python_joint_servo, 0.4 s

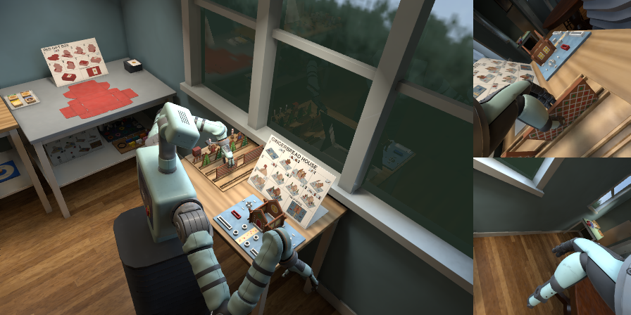R joints 0 61 45 130 155 163 152, 307 -516 278, 0 0 -100, 70 -71 0, 81, tips 13 -10 103, 18 89 104, 3 90 105. L joints 34 80 -43 103 128 -62 -41, 414 313 84, 0 0 -100, -28 96 0, 21, tips 13 -22 105, 18 -57 105, 3 -56 105. Torso joints 294. Base. Camera -182 -951 1297, 35 68 -64, 91 -42 5
right.servo_j([0.003, 1.066, 0.786, 2.262, 2.704, 2.852, 2.655])
right.gripper.move(0.081)
right.move_thumb(0.013, -0.010, 0.103)
right.move_index(0.018, 0.089, 0.104)
right.move_middle(0.003, 0.090, 0.105)
left.servo_j([0.589, 1.399, -0.755, 1.803, 2.239, -1.089, -0.721])
left.gripper.move(0.021)
left.move_thumb(0.013, -0.022, 0.105)
left.move_index(0.018, -0.057, 0.105)
left.move_middle(0.003, -0.056, 0.105)
torso.move(0.294)
base.move(0.000, 0.000, 0.000)

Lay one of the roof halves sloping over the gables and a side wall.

left.servo_j([0.590, 1.400, -0.754, 1.803, 2.241, -1.091, -0.720])
left.gripper.move(0.011)
left.move_thumb(0.013, -0.029, 0.105)
left.move_index(0.019, -0.053, 0.105)
left.move_middle(0.003, -0.052, 0.105)
